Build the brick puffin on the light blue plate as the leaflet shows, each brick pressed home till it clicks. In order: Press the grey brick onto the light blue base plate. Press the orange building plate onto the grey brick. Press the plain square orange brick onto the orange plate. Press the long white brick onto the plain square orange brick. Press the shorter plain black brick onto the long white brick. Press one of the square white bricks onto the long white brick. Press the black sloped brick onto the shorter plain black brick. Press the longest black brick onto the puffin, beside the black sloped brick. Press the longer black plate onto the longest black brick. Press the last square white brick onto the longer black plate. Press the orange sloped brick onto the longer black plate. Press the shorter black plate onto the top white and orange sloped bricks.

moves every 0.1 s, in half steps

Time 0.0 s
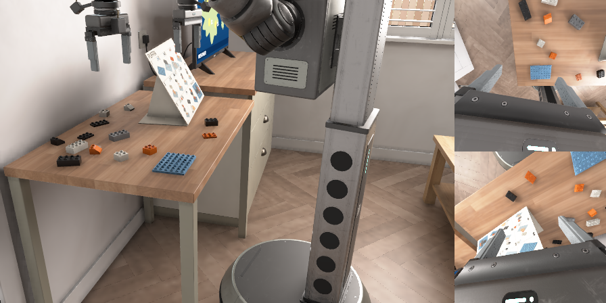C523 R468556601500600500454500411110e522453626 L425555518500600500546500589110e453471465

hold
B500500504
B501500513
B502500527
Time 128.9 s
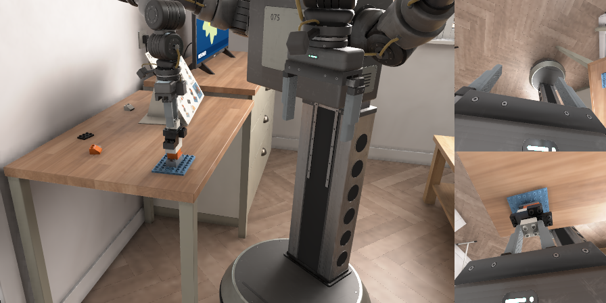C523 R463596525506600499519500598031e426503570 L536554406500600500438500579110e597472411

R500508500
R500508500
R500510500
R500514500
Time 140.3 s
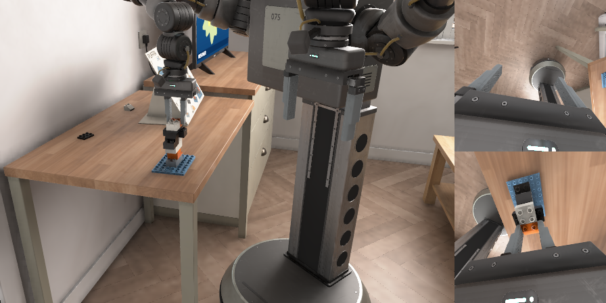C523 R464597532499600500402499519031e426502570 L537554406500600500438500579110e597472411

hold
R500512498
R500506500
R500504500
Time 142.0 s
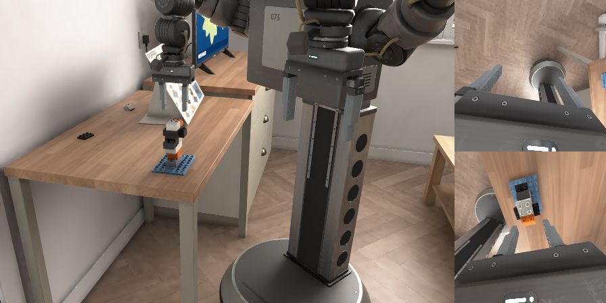C523 R462586533499600500402499519051e428494575 L537554406500600500438500579110e597472411

R433456538500504500500
R409482550500508500500e497492606
R392502557500510500500e501498606
R388516559500510500500e501512598
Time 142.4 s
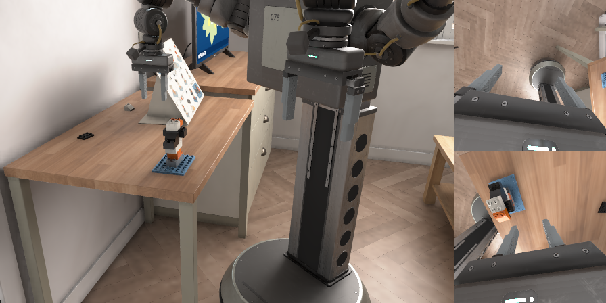C523 R445583542500600500403500524051e428491594 L536554406500600500438500579110e597472411

R390522559500508500500e498530586
R390528559500508500500e498538574
R390532559500510500500
R392536559500510502500
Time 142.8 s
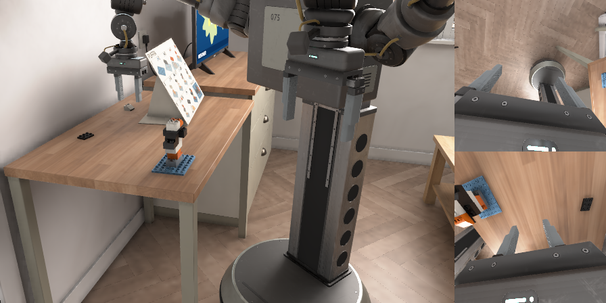C523 R424588553501600499405501530051e427498610 L536554406500600500438500579110e597472411

R392538557502510502500
R394540557502510502500
R394544555500510502500
R396548555500510502500
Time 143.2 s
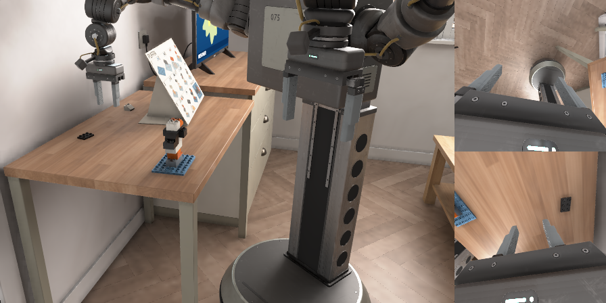C523 R404596564501600500407501536051e427505617 L536554406500600500438500579110e597472411

R396554555500510502500
R399560553502508502500
R411566546502508502500
R427570536500506502500e486554482
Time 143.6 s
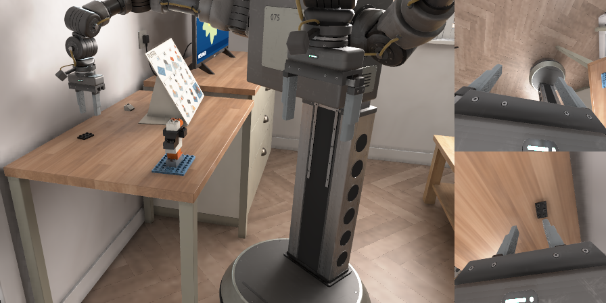C523 R386607574501600500409501541051e425512615 L536554406500600500438500579110e597472411

R451568525500506502500e488558486
R472558513
R488542504
R496526500
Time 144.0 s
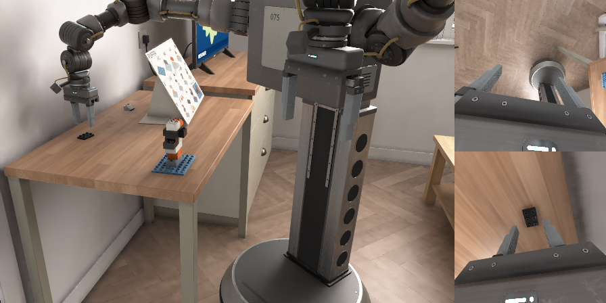C523 R380617577501600500410500543051e423521612 L536554406500600500438500579110e597472411

R500512498
R500504498
hold
hold
R498508500
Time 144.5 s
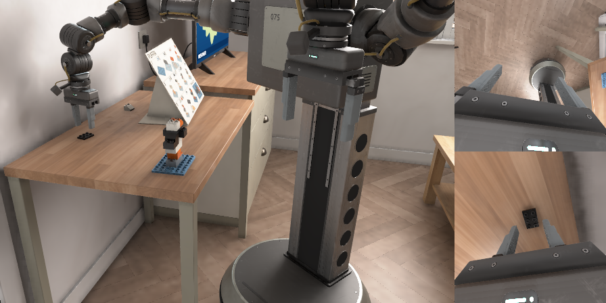C523 R380618577500600500410500543051e423522612 L536554406500600500438500579110e597472411

R496516498
R496528498
R496534498
R498532500
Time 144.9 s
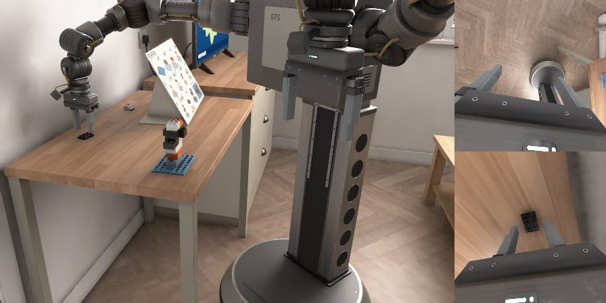C523 R380622577500600500410500543051e422525610 L536554406500600500438500579110e597472411

R500524500500500500494
R500516500
R500512498
R500508500
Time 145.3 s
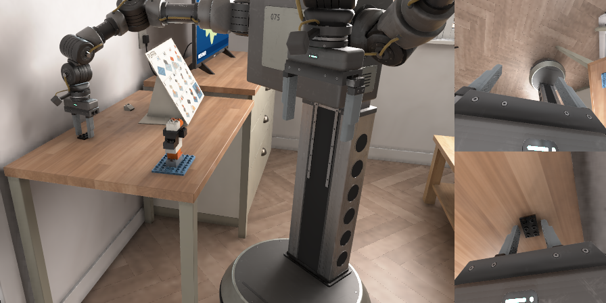C523 R379627577500600500410500543045e422527609 L536554406500600500438500579110e597472411

R500506500
hold
hold
hold
R500498500500500500460
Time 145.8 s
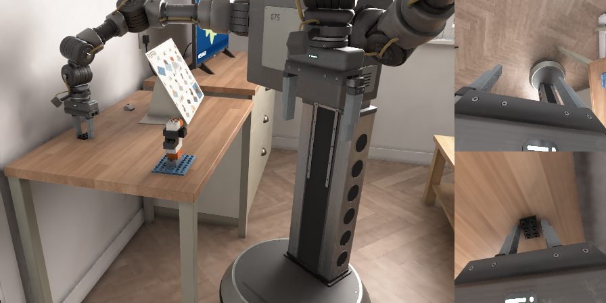C523 R379628576500600500410500543045e422527609 L536554406500600500438500579110e597472411

R500500500500500500460
R500500500500500500460
R502500500500500500460
hold
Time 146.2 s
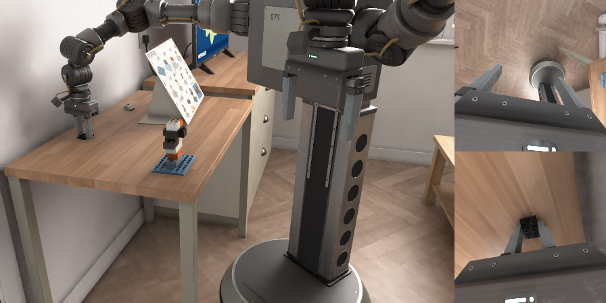C523 R380628576500600500410500543031e422527609 L536554406500600500438500579110e597472411

hold
R500500500
R500502500
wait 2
R500492500
R500478502
R500450500
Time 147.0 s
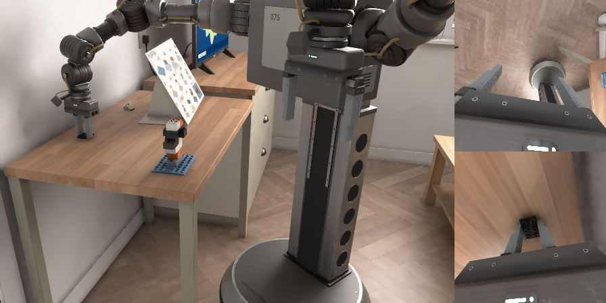C523 R380626577500600500410500543031e422527609 L536554406500600500438500579110e597472411

R502428498
R516410490500498500500
R535404481
R557410468500494500500
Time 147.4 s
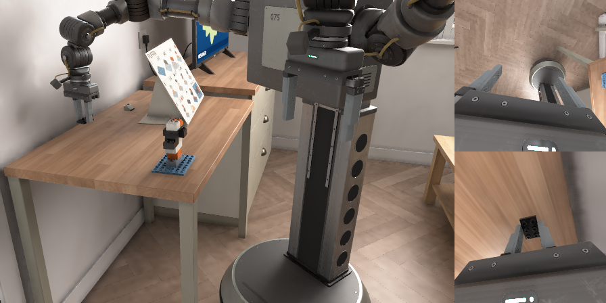C523 R382611575500600500409500542031e424518614 L536554406500600500438500579110e597472411

R573422456500492498500
R585434448500492498500e508462506
R594444445500492498500e506458494
R598452443502492498500e504458488
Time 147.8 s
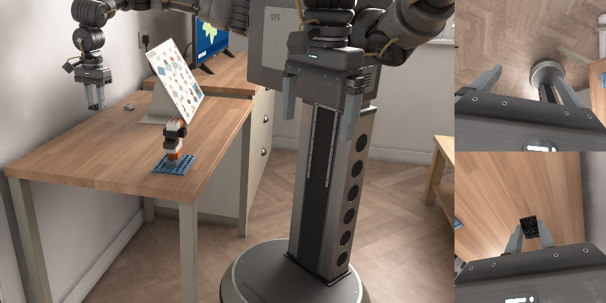C523 R395598567500600500408500538031e426510617 L536554406500600500438500579110e597472411

R600456441500490498500e505454478
R602458439500490498500e505448470
R602462439500490498500
R602464439500492498500
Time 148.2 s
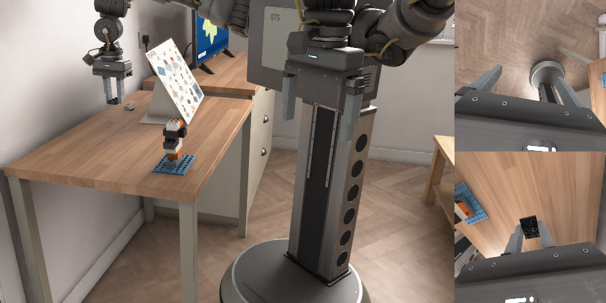C523 R414590556499600500405499532031e427501611 L536554406500600500438500579110e597472411

R602468439500492498500
R604470439500492498500
R606474439500490498500e504462426
R606476439500490498500
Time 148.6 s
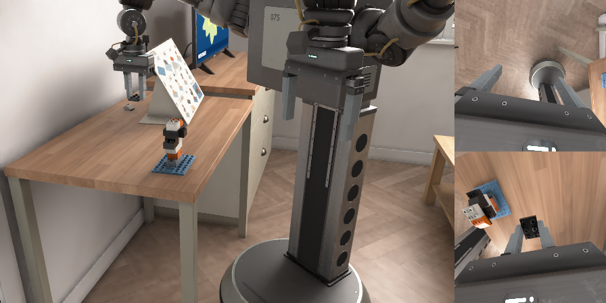C523 R436583543499600500403499526031e427495600 L536554406500600500438500579110e597472411

R606480437500490498500
R604492439500492498500
R598506441500492498500
R581526452e511500404
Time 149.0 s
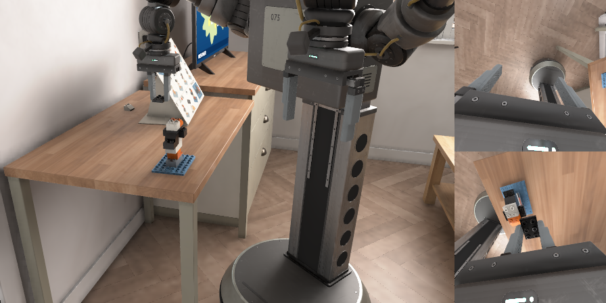C523 R455581531499600500402499520031e429490582 L536554406500600500438500579110e597472411

R559540466500496498500
R533546481
R514542492
R502530500
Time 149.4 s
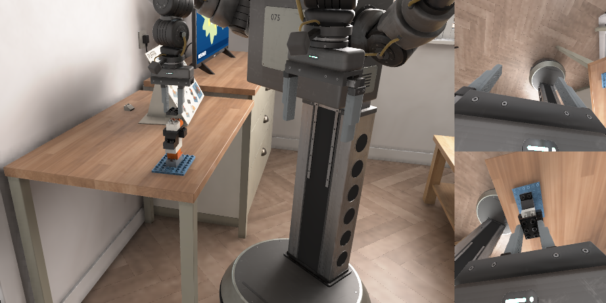C523 R463589527500600501402500519031e429494570 L536554406500600500438500579110e597472411

R500518502
hold
hold
hold
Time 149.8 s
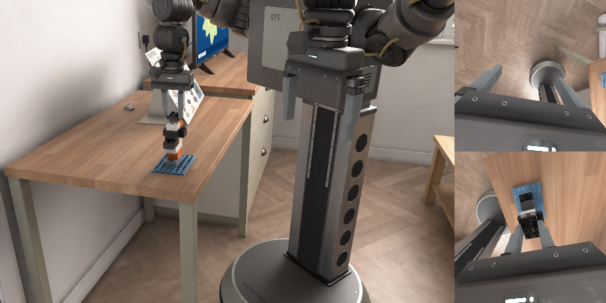C523 R464591527500600500402500519031e428496569 L536554406500600500438500579110e597472411

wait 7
R500500500
hold
hold
R500504498
R498508496
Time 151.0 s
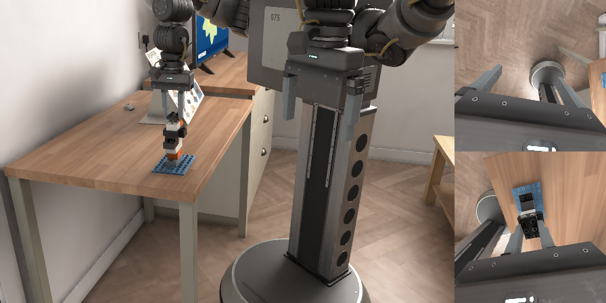C523 R463591527500600500402500519031e428496569 L536554406500600500438500579110e597472411

R498510496
R500508498
R500508500
R500506500
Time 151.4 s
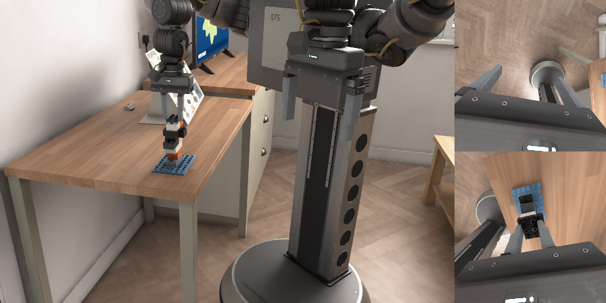C523 R463593526500600501402500519031e428498568 L536554406500600500438500579110e597472411

R500506500
R500508500
R500510500
R500514500
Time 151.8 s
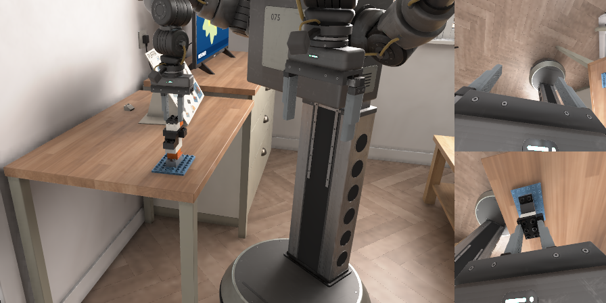C523 R463594526500600500402500519031e428498568 L537554406500600500438500579110e597472411

R500518500
R500522500
R500518500
hold
hold
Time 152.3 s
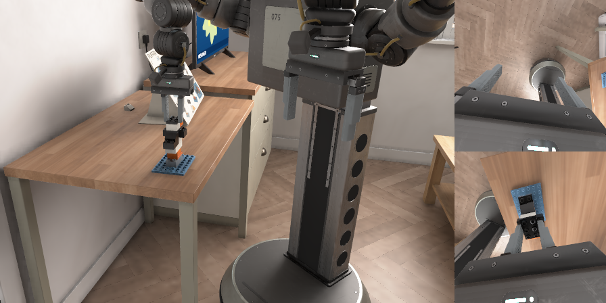C523 R463594526500600500402500519031e428499568 L537554406500600500438500579110e597472411

hold
R500512500
R500506500
R500504500
R500502500
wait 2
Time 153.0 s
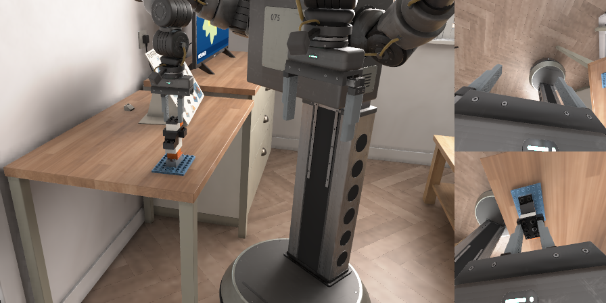C523 R463594526500600501402500519031e428499568 L537554406500600500438500579110e597472411

R500502500500500500515
hold
hold
hold
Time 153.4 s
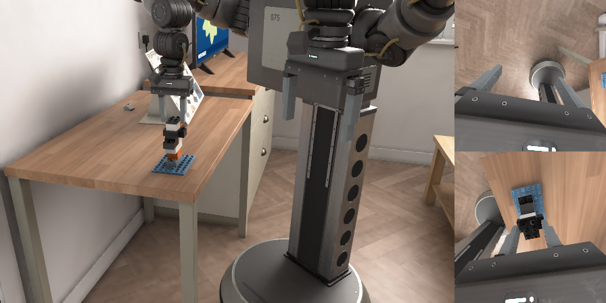C523 R463595526500600501402500519046e428499567 L536554406500600500438500579110e597472411

R502492502
R502482502
R498464502500500500540
R494442502500500500540e511450526
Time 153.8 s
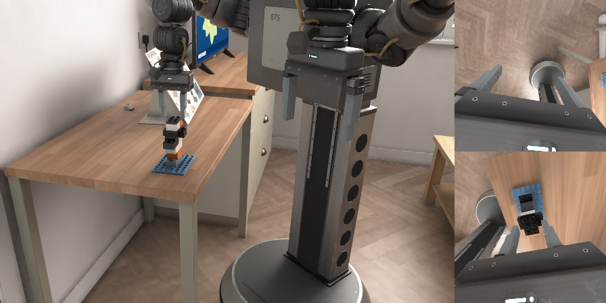C523 R463590526500600501402500519046e428497569 L536554406500600500438500579110e597472411

R478432511500500500540e511446548
R455434523500500500540e504456572
R429446538500500500540e497476592
R409454548500500500532e503474600
